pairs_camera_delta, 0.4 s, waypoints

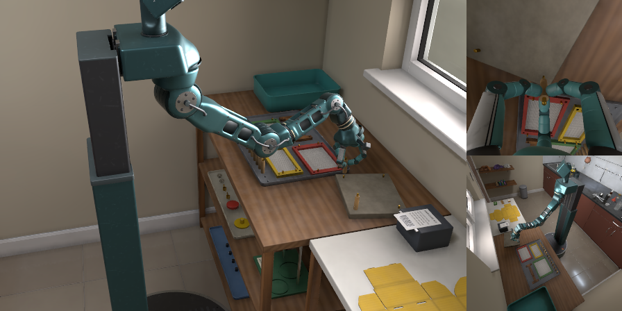R 384 33 1835, 0 86 51, -100 -3 5, 8, tips 0 -13 136, 11 6 136, -11 6 136. Base. Camera 1056, 0 -85 -52

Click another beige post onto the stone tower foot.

position x=+0 y=+17 z=+13 rotation rx=+0.7 ry=-0.4 rz=+1.7 grip=-1 thumb thumb_x=+0 thumb_y=+18 thumb_z=-14 index index_x=-24 index_y=-14 index_z=-26 middle middle_x=+24 middle_y=-14 middle_z=-25 | base forward=+0 left=+0 turn_left=+0.0
